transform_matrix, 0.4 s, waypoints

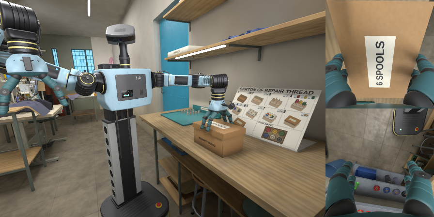R 335 -441 295, 0 0 -100, 0 100 0, 112, tips 19 -66 131, 19 66 131, -19 66 131, -19 -66 131. L 532 213 105, 1 0 -100, -27 -96 0, 112, tips 19 79 123, 19 -79 123, -19 -79 123, -19 79 123. Base. Camera 886 -449 354, -74 64 -20, 67 75 -5
right matrix: -1.000 -0.001 -0.002 0.335 -0.001 1.000 0.001 -0.441 0.002 0.001 -1.000 0.295; gripper: 0.112; thumb: 0.019 -0.066 0.131; index: 0.019 0.066 0.131; middle: -0.019 0.066 0.131; ring: -0.019 -0.066 0.131
left matrix: 0.963 -0.268 0.007 0.532 -0.268 -0.964 0.000 0.213 0.007 -0.002 -1.000 0.105; gripper: 0.112; thumb: 0.019 0.079 0.123; index: 0.019 -0.079 0.123; middle: -0.019 -0.079 0.123; ring: -0.019 0.079 0.123
base: 0.000 0.000 0.000

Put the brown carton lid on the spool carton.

right matrix: -1.000 -0.001 -0.001 0.335 -0.001 1.000 0.000 -0.441 0.001 0.000 -1.000 0.295
left matrix: 0.964 -0.268 0.008 0.533 -0.268 -0.964 0.000 0.213 0.007 -0.002 -1.000 0.094; thumb: 0.019 0.076 0.125; index: 0.019 -0.075 0.125; middle: -0.019 -0.074 0.125; ring: -0.019 0.073 0.126
